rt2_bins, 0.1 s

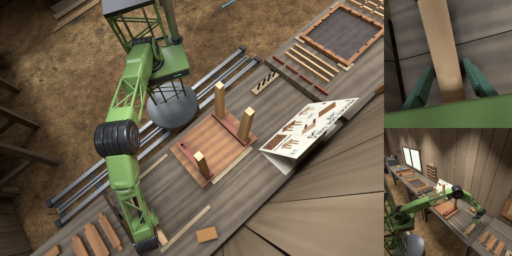R 925 -227 14, -45 -21 -87, -43 90 0, 65. Base. Camera 993 157 1157, -39 -2 -92, 25 96 -13

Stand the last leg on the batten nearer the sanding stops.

0 128 128 128 128 128 128 194 128 128 128
